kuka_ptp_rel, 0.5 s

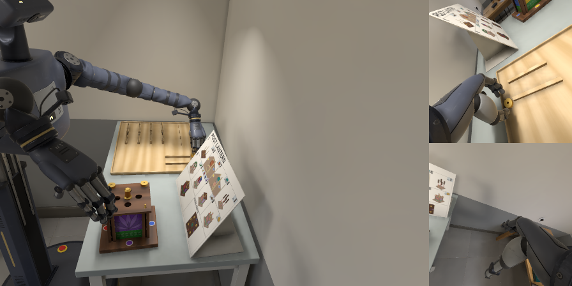R joints 95 95 -62 126 82 -90 45, 400 -420 417, 0 0 -100, 97 -26 0, 96, tips 15 -12 123, 21 106 124, 4 106 125, -13 107 122, -28 104 102. L joints 52 48 -55 47 107 -71 -87, 578 407 55, 0 0 -100, -34 94 0, 34, tips 15 -22 124, 24 -71 125, 7 -71 125, -10 -40 66, -22 -39 59. Torso joints 763. Base. Camera 614 -836 817, 5 87 -50, 99 1 11

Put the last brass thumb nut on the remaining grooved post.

R: PTP_REL {A1 -0.01, A2 -0.07, A3 0.00, A4 -0.03, A5 -0.03, A6 -0.03, A7 0.02}
L: PTP_REL {A1 -0.26, A2 -0.55, A3 0.14, A4 -1.08, A5 0.02, A6 0.27, A7 -0.39}
